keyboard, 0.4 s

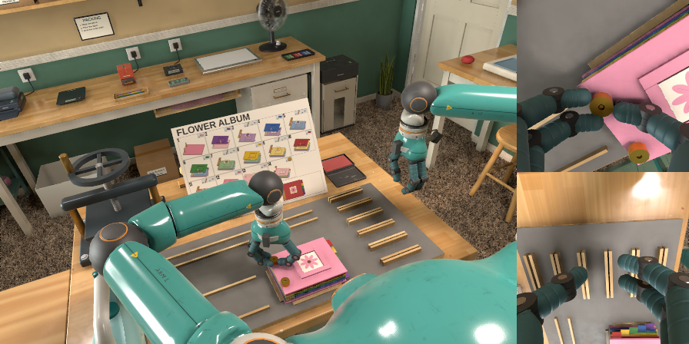R 310 609 744, -1 100 1, 34 1 -94, 30, tips 0 -24 145, 12 23 146, -12 23 147. L -31 704 590, 0 100 0, 96 0 -29, 13, tips 0 18 129, 12 -18 131, -12 -6 129. Base. Camera 1638, -6 59 81, 100 10 0

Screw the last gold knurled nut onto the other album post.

L> q39 z11 index 0 2 -1 middle 0 -8 1
